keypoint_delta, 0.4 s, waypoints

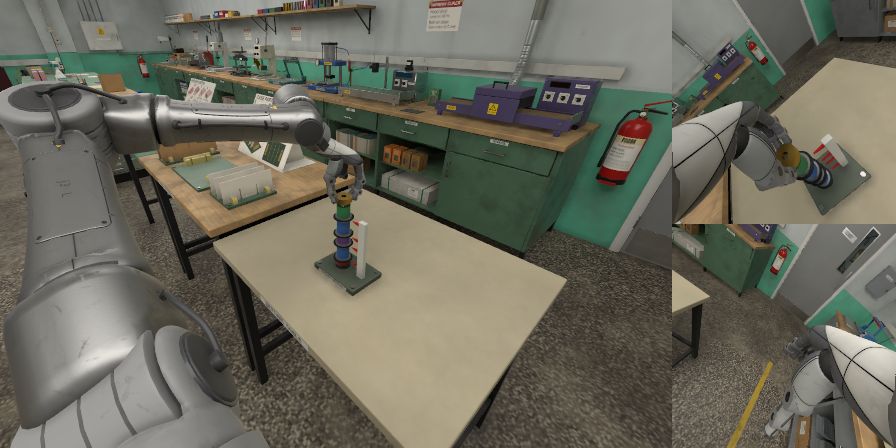R 599 203 21, 0 100 0, 75 0 66, 104, tips 9 -10 133, 25 112 135, 7 113 135, -11 113 131. L 19 323 649, -1 100 0, -83 -1 -55, 34, tips 14 -25 134, 26 -74 135, 7 -76 135, -11 -47 60. Base. Head 49 32. Camera 1310, 0 53 85, 100 0 0

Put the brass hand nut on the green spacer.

R500500501 L499500501509500540495499460t499487497i499507499m500507498r500501500 B500500500 E499500
